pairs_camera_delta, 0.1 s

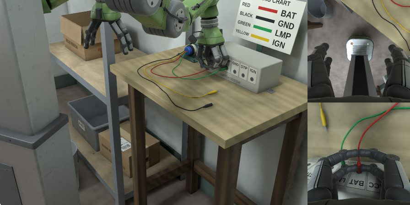R 210 -118 1228, 12 94 33, -56 -21 80, 0, tips 18 -6 130, 18 6 130, -18 9 129, -18 -9 129. L -153 -189 1155, 1 88 48, 92 18 -35, 126, tips 18 74 147, 18 -74 147, -18 -74 147, -18 74 147. Base. Camera 1376, -1 -88 -48

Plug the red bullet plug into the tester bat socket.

R: position x=+0 y=+0 z=-1 rotation rx=-0.1 ry=+0.1 rz=+0.1 thumb thumb_x=+0 thumb_y=+12 thumb_z=-10 index index_x=+0 index_y=-20 index_z=-16 middle middle_x=+0 middle_y=-19 middle_z=-13 ring ring_x=+0 ring_y=+19 ring_z=-13 | L: position x=+0 y=+0 z=+0 | base forward=+0 left=+0 turn_left=+0.0
